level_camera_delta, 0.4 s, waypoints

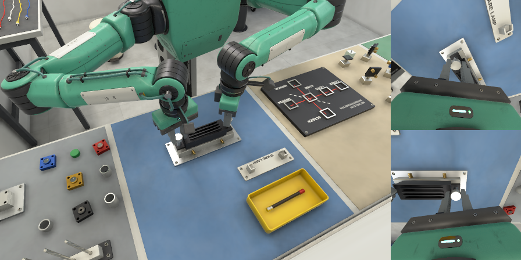R -57 524 386, 0 100 0, -83 0 -56, 25. L 94 524 454, 0 100 0, -28 0 -96, 25. Base. Camera 606, -1 79 62, 100 1 0

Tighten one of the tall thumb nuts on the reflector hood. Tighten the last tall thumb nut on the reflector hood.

R500500501500605500496 L500499500501605500496 B500500500
